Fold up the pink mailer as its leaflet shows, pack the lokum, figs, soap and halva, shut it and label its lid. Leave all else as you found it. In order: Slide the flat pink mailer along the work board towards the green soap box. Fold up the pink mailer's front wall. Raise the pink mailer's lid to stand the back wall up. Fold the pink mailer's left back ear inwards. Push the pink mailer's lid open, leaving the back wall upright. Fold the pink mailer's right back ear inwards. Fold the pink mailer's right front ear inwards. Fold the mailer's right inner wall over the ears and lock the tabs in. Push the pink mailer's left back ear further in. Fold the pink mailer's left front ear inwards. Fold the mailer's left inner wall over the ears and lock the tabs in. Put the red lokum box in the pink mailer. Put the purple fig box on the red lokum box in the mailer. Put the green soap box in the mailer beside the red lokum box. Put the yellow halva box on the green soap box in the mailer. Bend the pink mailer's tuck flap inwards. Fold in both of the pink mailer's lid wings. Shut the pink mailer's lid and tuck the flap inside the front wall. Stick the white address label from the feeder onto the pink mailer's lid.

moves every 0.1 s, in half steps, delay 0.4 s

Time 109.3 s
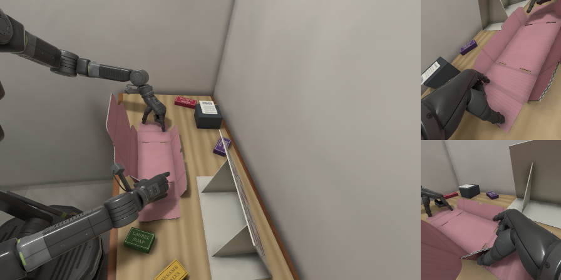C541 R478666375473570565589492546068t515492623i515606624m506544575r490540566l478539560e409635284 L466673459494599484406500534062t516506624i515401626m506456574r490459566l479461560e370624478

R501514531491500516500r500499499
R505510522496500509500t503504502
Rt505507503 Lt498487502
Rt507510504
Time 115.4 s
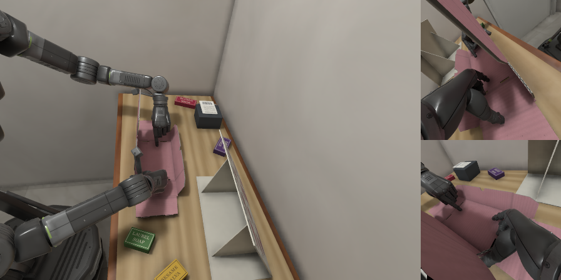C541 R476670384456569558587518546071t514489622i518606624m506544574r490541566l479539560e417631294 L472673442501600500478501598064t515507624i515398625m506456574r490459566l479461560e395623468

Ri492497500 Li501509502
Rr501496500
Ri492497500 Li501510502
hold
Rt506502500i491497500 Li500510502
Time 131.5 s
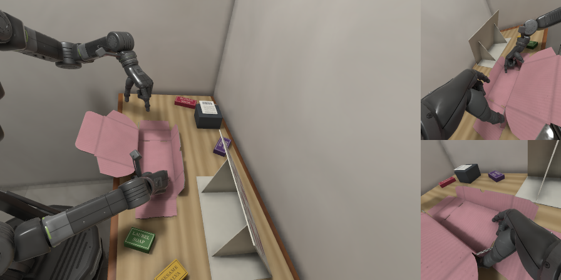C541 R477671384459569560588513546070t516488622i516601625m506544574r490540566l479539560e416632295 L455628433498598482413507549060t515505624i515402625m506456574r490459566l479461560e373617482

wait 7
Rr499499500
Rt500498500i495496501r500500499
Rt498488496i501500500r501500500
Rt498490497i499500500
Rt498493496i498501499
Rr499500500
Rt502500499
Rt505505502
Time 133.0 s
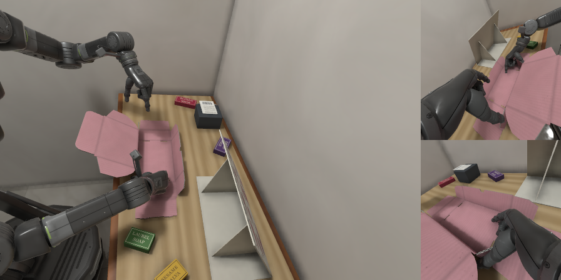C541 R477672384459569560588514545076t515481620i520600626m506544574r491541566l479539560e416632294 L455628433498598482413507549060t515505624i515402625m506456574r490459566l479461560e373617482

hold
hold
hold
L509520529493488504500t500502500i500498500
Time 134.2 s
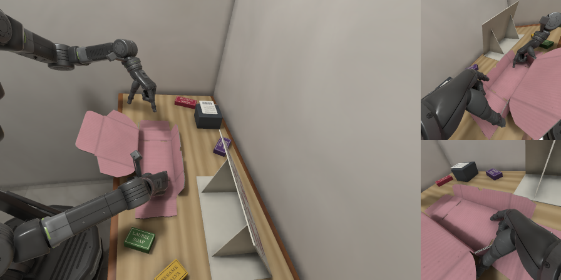C541 R477672383459569559589515544085t517473616i523602625m506544574r490543566l479539560e416632294 L457641447496594467405507529071t515512623i515395624m506456574r490459566l479461560e363622480

L527540458506508499500
L540516456510518497500
L549506465512532493500
L553500472511546492500
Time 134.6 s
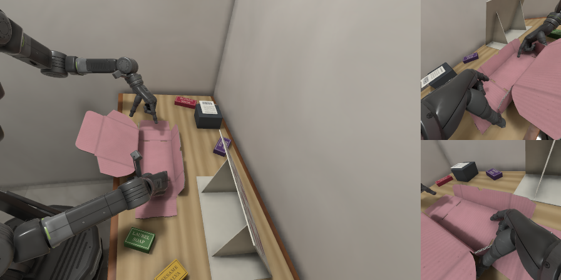C541 R477672383459569559589515544085t517473616i523602625m506544574r490543566l479539560e416632294 L457660448497594466404506527071t515512623i515395624m506456574r490459566l479461560e361628475

L549498469509556488500
L543496457506560486500
L538496448503560485500
L529498448498548488500t500498501
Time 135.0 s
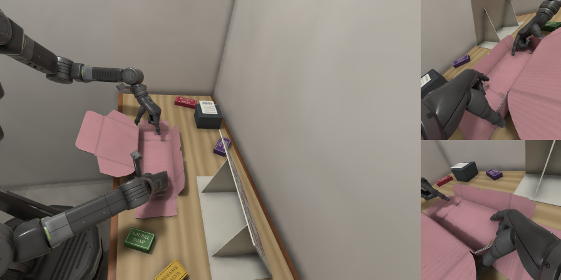C541 R477672383459569559589515544085t517473616i523602625m506544574r490543566l479539560e416632294 L465663440494596473410507544072t515513623i515396624m506456574r490459566l479461560e374629472

L517498457494536494500
L509500475496520497500t500497501
Lt500490504
Lt500490504
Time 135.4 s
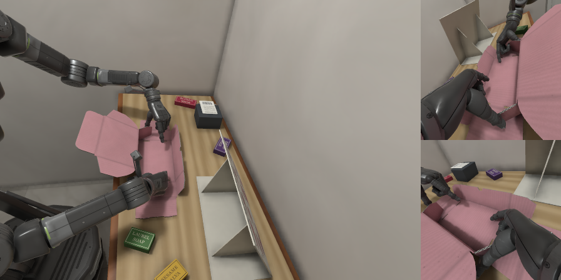C541 R477672383459569559589515544085t517473616i523602625m506544574r490542566l479539560e416632294 L473663431494598479437512577072t515514623i515396624m506456574r490459566l479461560e389628467

Lt500488504
Lt500487504
L505502497t500487504
L504500491498500501500t500487504
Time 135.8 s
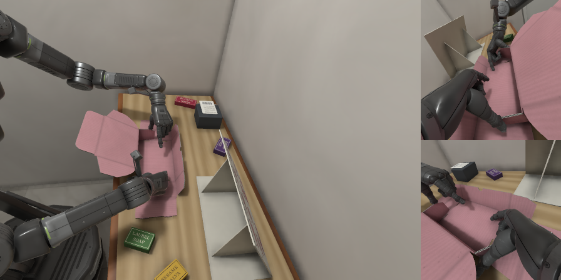C541 R477672384459569559589515544085t517474616i522602625m506544574r490543566l479539560e416632294 L474662426493597479447515584078t515519620i515396624m506456574r490459566l479461560e392628465

L502498487498502501500t500487504
L503498485496504502500t501486504
L503498485t502486504
L501498486498502501500
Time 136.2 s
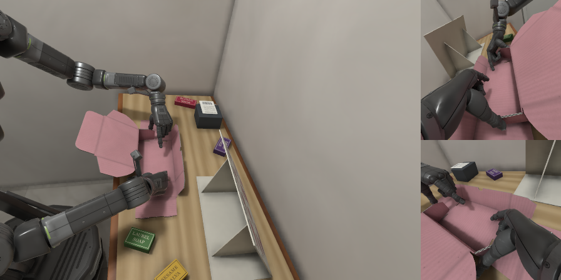C541 R477672384459570559589515544085t517473616i522602625m506544574r490543566l479539560e416632294 L474662426493597479447515584075t515516621i515396624m506456574r490459566l479461560e392628465

L500496484498504501500
R503502501500500500500 L504502503500500500500
Lt503492503
L504502507t503495502
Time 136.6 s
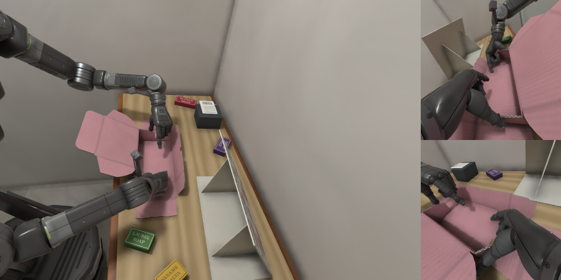C541 R477672384459570559589515544085t517474616i522602625m506544574r490543566l479539560e416632294 L473662424492597478450516585072t513513623i515396624m506456574r490459566l479461560e393628464

Ri498500500 Lt502499500
R497504499 Lt502500500
Rt501504502 Lt502502500
Lt501503499
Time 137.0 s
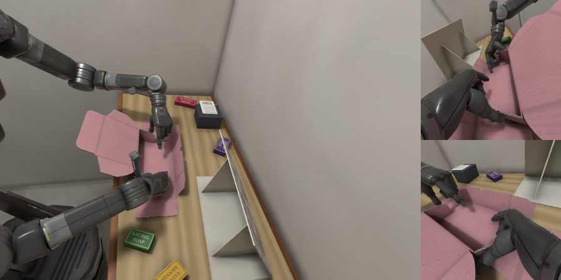C541 R478672384461570560589512544083t517475617i519602625m506544574r490542566l479539560e415632293 L474662425492597477450516585064t515505625i515396624m506456574r490459566l479461560e393628464

Lt501504499
R497506499 L499500498498500501500t501503499
R497512499 Lt501503499
R497520499 L498498496498502501500t500503499
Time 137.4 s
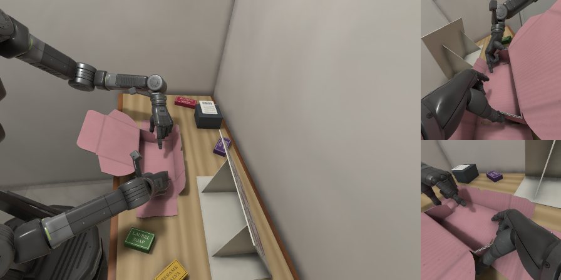C541 R478672384460569560589513544082t516476617i519602625m506544574r490542566l479539560e415632294 L474662424492597477450516585065t516507625i515396624m506456574r490459566l479461560e393628464

R497526499 L496496484497506499500t499502499
R497530499 L492496468494510501500
Rt501503501 L487498455492510502500t499500500
R494528501t504504501 L482498453491510505500
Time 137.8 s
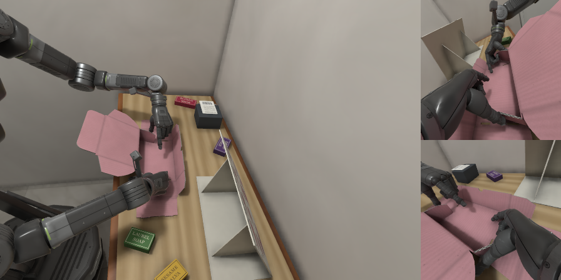C541 R478672384461569561589512544082t517476617i519602625m506544574r490542566l479539560e415632294 L474662424492597476451516585070t517511623i515396624m506456574r490459566l479461560e393628464

Rt506505501 L477498465493506508500
Rt507505502 L483498482495502507500
Rt506506502 L507490508495496498500t502497501
L535478531496492488500
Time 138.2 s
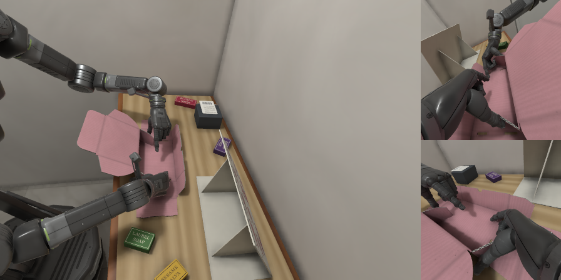C541 R478673383462569561590510543080t518477618i522600626m506544574r490541566l479539560e415633294 L471661417489596473456520587073t514514622i515396624m506456574r490459566l479461560e394630461

L556468554499486482500t502498501
L567462566500478479500
L572460575499472478500
L570460576499468478500t500501500
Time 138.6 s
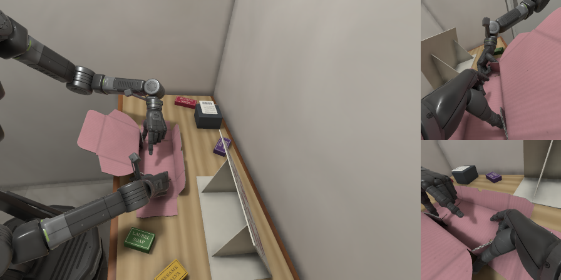C541 R478673383462570561589510544080t523478617i522601625m506544574r490541566l479539560e415633294 L471659416490595469455523586070t514512623i515396624m506456574r490459566l479461560e393630462

L556466563501472481500
L540478544502480487500
L524490523
L511498508499496498500
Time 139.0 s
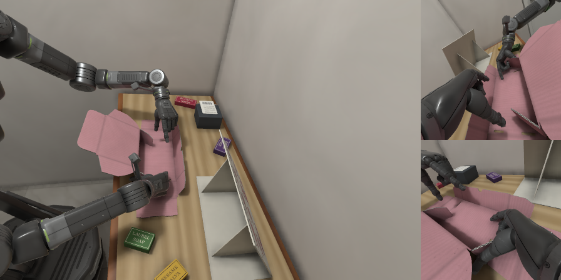C541 R478673383462570561589510544080t523477616i522601625m506544574r490541566l479539560e415633294 L484652428507595469446530579070t516511623i515396624m506456574r490459566l479461560e395626464

hold
hold
hold
hold
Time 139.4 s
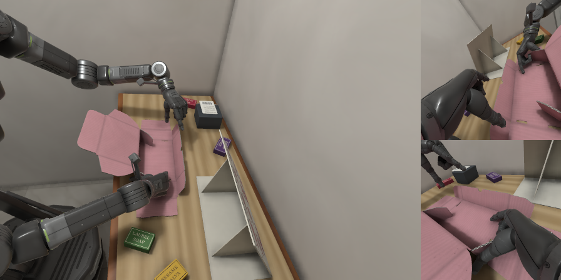C541 R478673383462570561589510544080t523477616i522601625m506544574r490541566l479539560e415633294 L491647436518594471440534572071t516512623i515396624m506456574r490459566l479461560e396625465

hold
L505504502
L506504503
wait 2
L503502501
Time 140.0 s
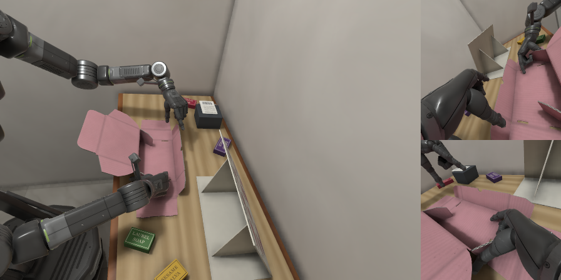C541 R478673383462570561589510544080t523477616i522601625m506544574r490541566l479539560e415633294 L491647436519594471440535572071t516512623i515396624m506456574r490459566l479461560e396626465

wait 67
L486512512512514505500
L468522522525530509500
L453534530534544513500
L447544533538550516500
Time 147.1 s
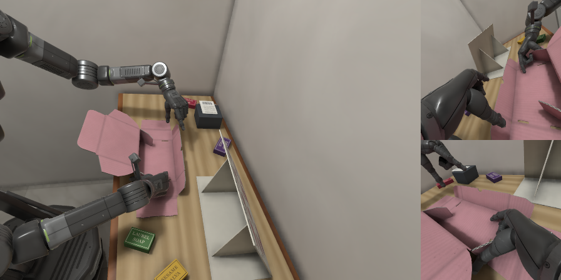C541 R478673383462570561589510544080t523477616i522601625m506544574r490541566l479539560e415633294 L492648436519594471440535572071t516512623i515396624m506456574r490459566l479461560e396625464

L454564529534544513500
L466582521525532512500
L482588509513518507500
R495522503 L495576503
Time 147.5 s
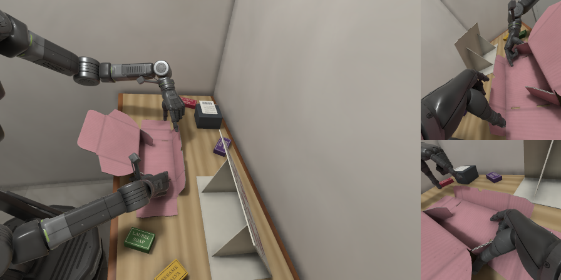C541 R478673383462570561589510544080t523477616i522601625m506544574r490541566l479539560e415633294 L484653441508599486457516589071t516512623i515396624m506456574r490459566l479461560e398620468

R493512504 L501562502
R492500502 L503544501
R489494501 L501526502t499499500
R489492501i495498500
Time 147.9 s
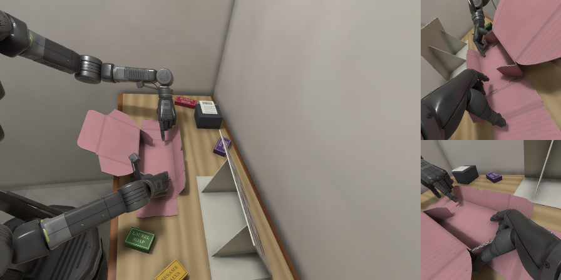C541 R478673383462570561589510544080t523477616i522601625m506544574r490541566l479539560e415633294 L477669445500600500475500597071t516512623i515396624m506456574r490459566l479461560e399622466

Ri498496501 Lt498497501
Lt498497501i499498499
R498510505t502503501 Lt497496501i498498499
R498520505
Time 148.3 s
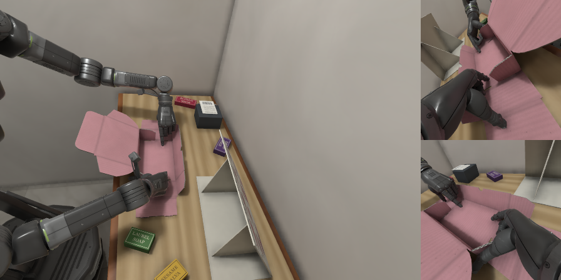C541 R477672383460570560589512545080t523479617i519604624m506544574r490542566l479539560e415632293 L478674445501600499475501597073t517514622i516395624m506456574r490459566l479461560e399622465

R498526505
R496532505 L500526500t497496501i498498499
R494532506t502503501 Lt497495501
Rt504501499
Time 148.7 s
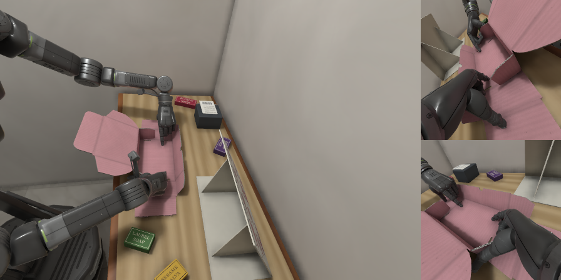C541 R477672383460569560589512544079t524479617i520603625m506544574r490542566l479539560e414633293 L478674445501600500475501597073t516514622i516395624m506456574r490459566l479461560e399622465

R494530506t506503499 Li499497499
Rt507504500 Lt498494502
Rt508506501 Lt498493502
hold
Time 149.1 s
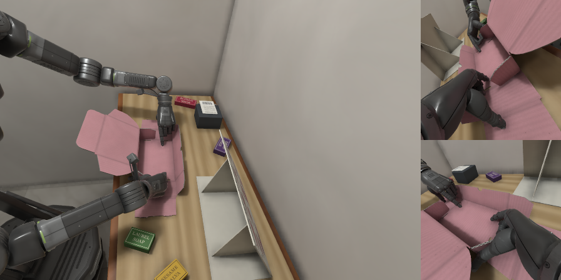C541 R477673382462569561590510543078t526480617i522601625m506544574r490541566l479539560e414633293 L477674445501600500475500597073t515514622i515395624m506456574r490459566l479461560e400622465

R492530507
R492534507 Lt498493501
L505512502498498501500t498494501
R492534507 L509488504493494499500
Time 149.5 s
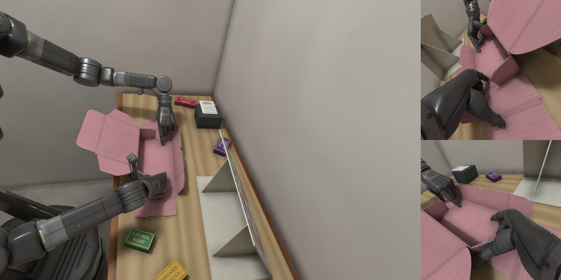C541 R477673382463570561590509543077t531480616i523602625m506544574r490541566l479539559e414633293 L477674445501600500475500597073t515514622i515394624m506456574r490459566l479461560e400622465

R492534507 L513456507487490498500
L515422510484488495500i501500500
R491534505 L527408513478480493500t502503500i501501501
L550412512472468490500t502504500
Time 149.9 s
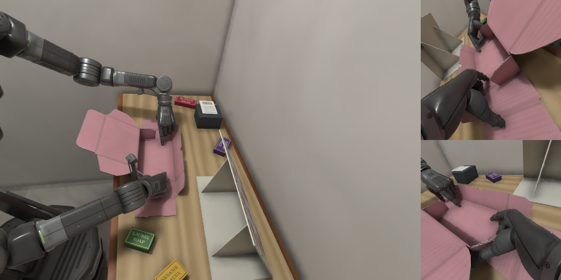C541 R477673382464570561590509543078t532480615i523601626m506544574r490541566l480539559e413633293 L478673446501600499474501596070t514510623i514393623m506456574r490459566l479461560e400622465

L574428510471454488500
L588444507471446488500
L599466506478444489500i500499500
L606492502490450490500
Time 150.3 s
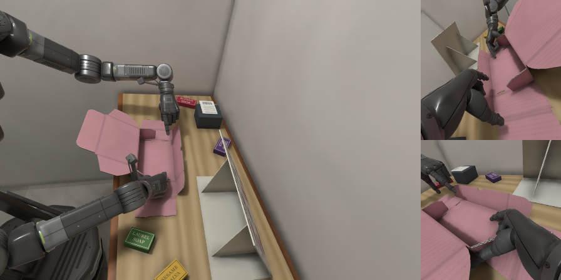C541 R477673382464570561590508543078t533479615i523601626m506544574r490541566l480539559e413634293 L483656447507599484460517590071t514511623i515394623m506456574r490459566l479461560e399620468

L593522500499462494500
L562552501503476496500
L522562499504488498500
L488556495
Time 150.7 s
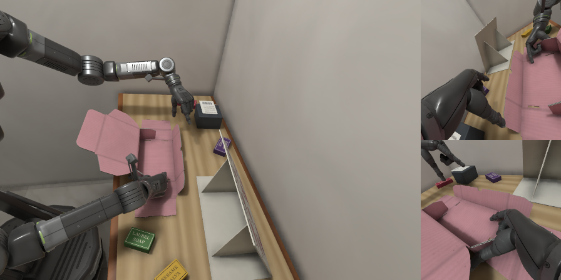C541 R477673383464570561590508543078t533479615i523600626m506544574r490541566l480539559e413634293 L503647447522594475433533566071t515512623i515395624m506456574r490459566l479461560e404620463

L461536491502502499500
L443516487500504500500e436530525
L438500477496506502500
L445492461494510506500t501501500
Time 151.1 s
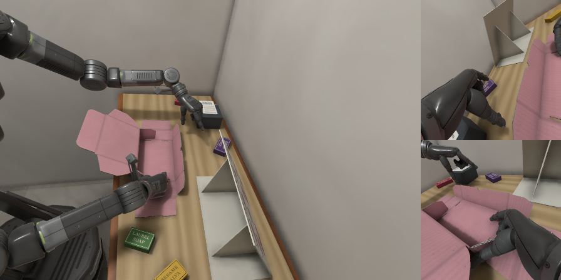C541 R477673383464570561590508543078t533479615i523600626m506544574r490541566l480539559e413634293 L509657446526594479426534559071t515512623i515394624m506456574r490459566l479461560e405623459

L464490446489512508500t502501500
L484490436485512510500
L506496431487512509500t503499500
L526504434489510508500t503499501
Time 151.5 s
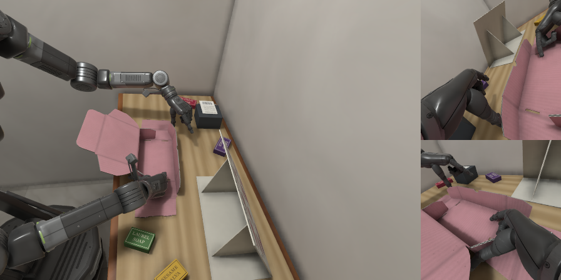C541 R477673383464570561590508543078t533479615i523601626m506544574r490541566l480539559e413633293 L496658442525594477429534561072t513512623i515394624m506456574r490459566l479461560e394628463

L540512447492508507500
L543516466497508504500t503498501
L527502483500508500500t502497501
L501478493504508500500
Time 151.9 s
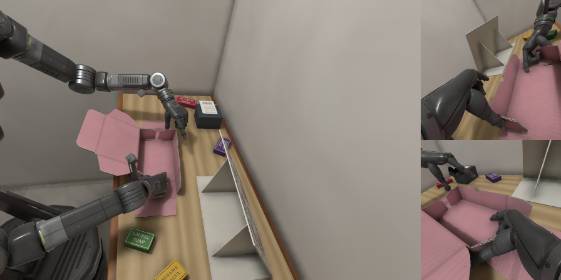C541 R477673383464570561590508543078t533479615i523600626m506544574r490541566l480539559e413633293 L495656428517593467432535564073t514514622i515394624m506456574r490459566l479461560e397629459

L472456504511510499500t500497501
L453444514515518499500
L440454532517528498500t499499500
L430476556517536498500t499501500
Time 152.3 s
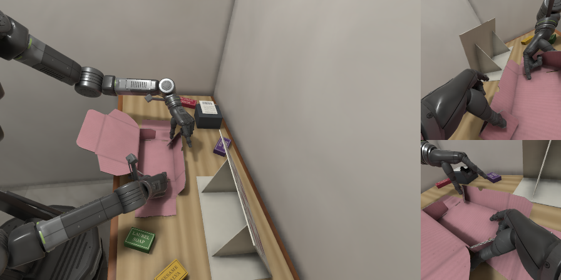C541 R477673383464570561590508543078t533479615i523600626m506544574r490541566l480539559e413634293 L499656422513593466435534568072t517513623i515394624m506456574r490459566l479461560e404627455

L433494566515536499500
L445500559513532500500t499501500
L468502538510522501500
L490502519
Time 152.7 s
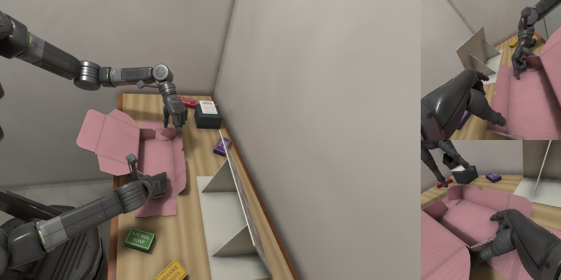C541 R477673383464570561590508543078t533479615i523601626m506544574r490541566l480539559e413633293 L485646430510597477452525584071t516511623i515394624m506456574r490459566l479461560e398624465

hold
L504502503
L503502501500500500500
hold
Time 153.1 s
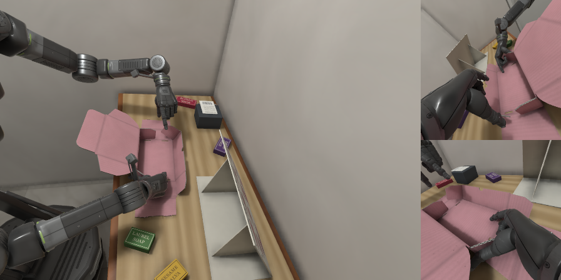C541 R477673383464570561590508543078t533479615i523601626m506544574r490541566l480539559e413633293 L478646437508598481463521591071t516512623i515394624m506456574r490459566l479461560e395621470

hold
hold
hold
L506504503
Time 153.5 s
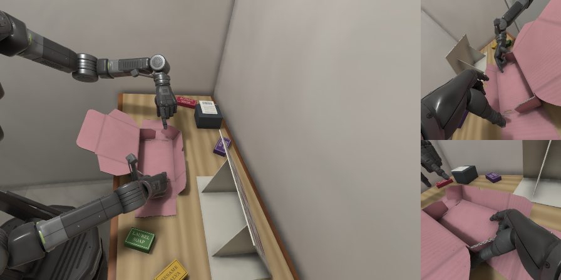C541 R477673383464570561590508543078t533479615i523601626m506544574r490541566l480539559e413633293 L478646437508598481463520591071t516512623i515394624m506456574r490459566l479461560e395621470

hold
hold
L504502503
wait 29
L501508518501502502500t500498501i500506502
R489536506494498510500 L493516533503506501500t500493501i500511502
R489536506493498508500 L490520544503506501500t500488501i500516500
R489536506492498507500 L489522547504506503500t499488501i500512497
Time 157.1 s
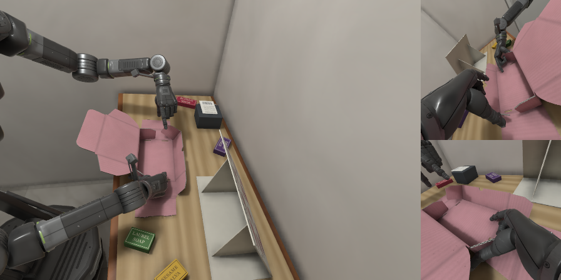C541 R477673383464570561590508543078t533479615i523601626m506544574r490541566l480539559e413633293 L478646437508598481463520591071t516512623i515394624m506456574r490459566l479461560e395621470

R489536506494498506500 L488522550504506503500t500490498i500510491
R489536506494498506500 L488520550504508503500t499490492i500510484
L487520548504508503500t500488484i501511485
L488520550504508503500t500490484i501508491
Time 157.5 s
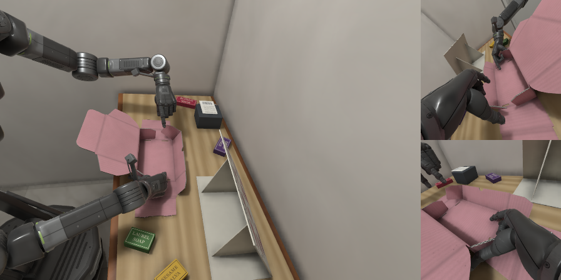C541 R477674383466571561590506543078t534479615i524600626m506544574r490541566l480539559e413634292 L476650445507598483467518593052t516501625i515411624m506456574r490459566l479461560e394620472

L488522550504508503500t501491489i501503497
L487522548505506502500t500495496i500502500
L488524545505506502500t500497499
L488528545504506503500t500498499
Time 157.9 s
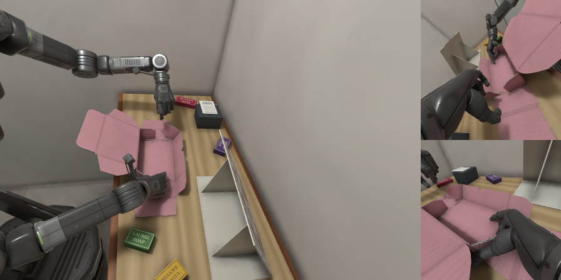C541 R477674383467572561590504543078t535479614i523601626m506544574r490541566l480539559e412634292 L473653453505599485471516594033t515488614i516423609m506456574r490459566l479461560e393618474

L491532541503506501500t501496499i501504499m500500498r500500498l500500498
L494536535503506501500t501499500i500500499m500500501r500501500l501500500
L495540525503504501500i500499500m500500501l500500501
L499544519m500500501r500500501l500500501
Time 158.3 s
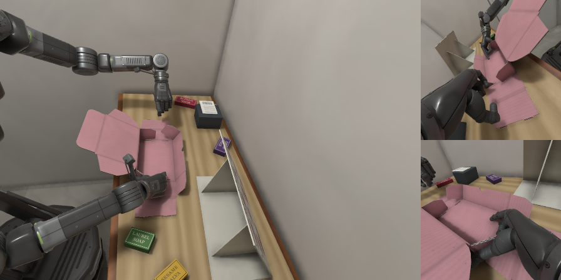C541 R477674382467572561590504543078t535479614i523601626m506544574r490541566l480539559e412634292 L470657463503599488476513596025t516481607i516426608m506456574r490459566l479461560e393616475

L499546512
L503544505501502502500
L503542501
L503536501
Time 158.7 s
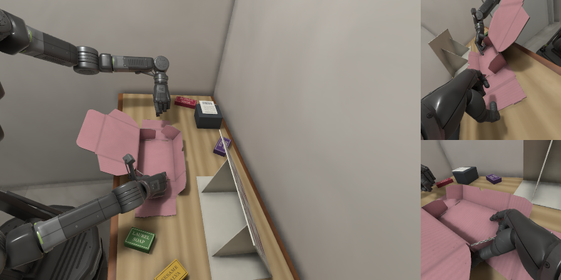C541 R477674383467572561590504543078t535479614i523601626m506544574r490541566l480539559e412634292 L468665470503599489479511597023t517480607i516426607m506456575r490460566l479461560e395616474

L504522503
hold
hold
hold
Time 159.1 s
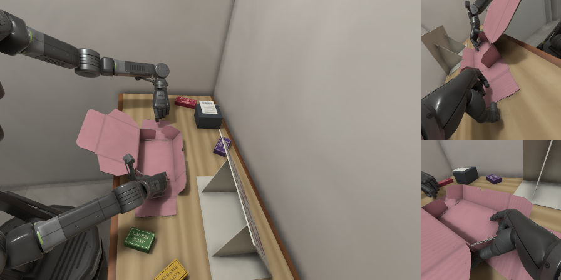C541 R477674383467572561590504543078t535479614i523601626m506544574r490541566l480539559e412634292 L467674471502599489480511597024t517480607i516426608m506456574r490460566l479461560e397617472

L503502501
L503504501
L504510500500498500500
L505518497
L505514493
L504508491
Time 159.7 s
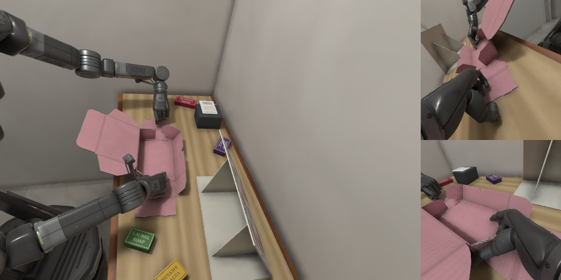C541 R477674383467572561590504543078t535479614i523601626m506544574r490541566l480539559e412634292 L467675471502599490480511597024t517480607i516426608m506456574r490460566l479461560e397617472

L505506488500500500500
L505506488
L505506488t499500500
L505506488
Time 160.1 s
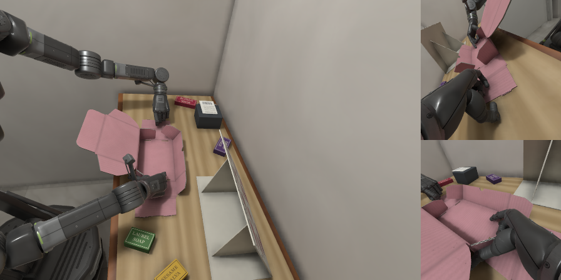C541 R477674383467572561590504543078t535479614i523601626m506544574r490541566l480539559e412634292 L468677470502599490479510597024t517480606i516426608m506456574r490460566l479461560e397618471

hold
hold
hold
L503498494496500500500
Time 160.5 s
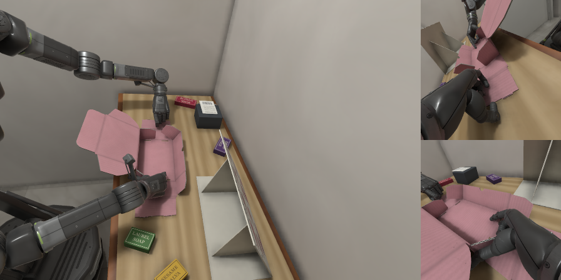C541 R477674383467572561590504543078t535479614i523601626m506544574r490541566l480539559e412634292 L468677468503600491479510597025t516481607i516426608m506456574r490460566l479461560e396619471

L503492494493500499500
L503484494490500499500
L505476493490500499500t500498498
L507468487485500497500
L508460482482502496500t501497498
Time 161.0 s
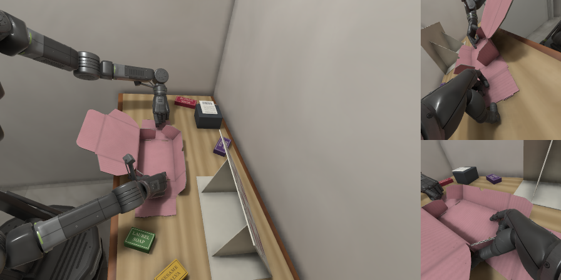C541 R477674383467572561590504543078t535479614i523601626m506544574r490541566l480539559e412634292 L468677467503599489478511597026t516482607i516426608m506456574r490460566l479461560e396619471

L508458473478502496500t501496498
L511458465475500495500t501496498
L509468459477500494500t501495498
L509480459480502497500
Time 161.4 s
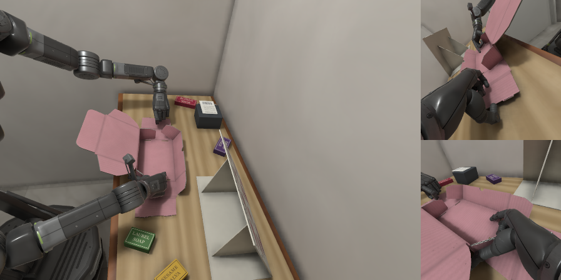C541 R477674383467572561590504543078t535479614i523601626m506544574r490541566l479539559e412634292 L468671467505598481478519596027t516483607i516426608m506456574r490460566l479461560e396618472

L507494471487502500500
L505502488
L500496509501500502500
L498490526505500502500t502501501
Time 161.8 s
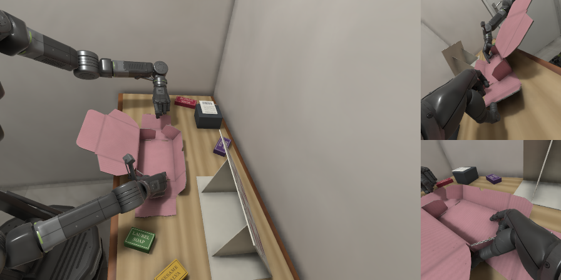C541 R477674383467572561590504543078t535479614i523601626m506544574r490541566l479539559e412634292 L469662461509594467480534592023t516479605i516426608m506456574r490460566l479461560e395619471

L494504544514500504500t500502501
L493532551519500506500t499503502
L497554540515496508500
L503564523507490510500
